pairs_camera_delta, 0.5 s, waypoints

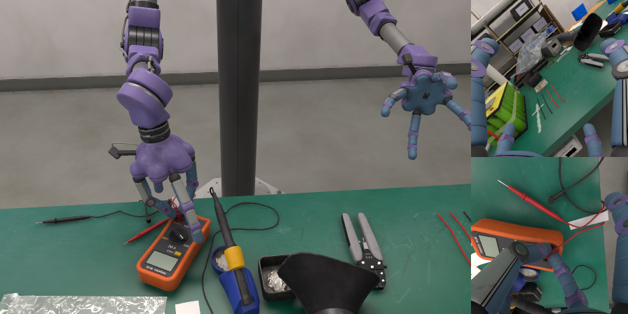R -130 115 917, 15 86 48, 86 -35 36, 0, tips 0 -9 179, 115 0 177, -1 11 179, -115 0 177. L 477 -87 1020, -22 66 -72, -97 -23 8, 195, tips 0 110 179, 110 0 179, 0 -110 179, -110 0 179. Camera 723, 0 -78 -62

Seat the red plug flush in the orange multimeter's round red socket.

R: position x=+2 y=+0 z=+3 rotation rx=+0.1 ry=+0.0 rz=+0.0 grip=-1 thumb thumb_x=-1 thumb_y=+22 thumb_z=-15 index index_x=+0 index_y=+0 index_z=+0 middle middle_x=+1 middle_y=-32 middle_z=-23 ring ring_x=+1 ring_y=+0 ring_z=+0 | L: position x=+0 y=+0 z=+0
